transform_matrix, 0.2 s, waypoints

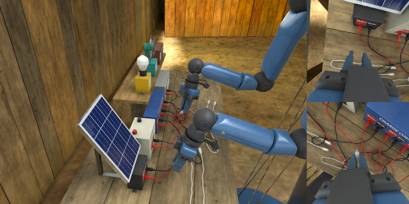R 505 -146 129, 16 15 -98, 67 -74 0, 12. L 511 223 124, 35 0 -94, 1 -100 0, 28. Base. Camera 482 859 769, 15 -84 -51, -99 -17 -1
right matrix: 0.723 0.671 0.162 0.505 0.654 -0.741 0.149 -0.146 0.220 -0.001 -0.976 0.129; gripper: 0.012
left matrix: 0.936 0.007 0.351 0.511 0.007 -1.000 0.001 0.223 0.351 0.002 -0.937 0.124; gripper: 0.028
base: 0.000 0.000 0.000

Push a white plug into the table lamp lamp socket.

right matrix: 0.838 0.502 0.213 0.530 0.487 -0.865 0.122 -0.152 0.245 0.001 -0.970 0.157; gripper: 0.000
left matrix: 0.937 0.007 0.350 0.511 0.007 -1.000 0.001 0.223 0.350 0.002 -0.937 0.124
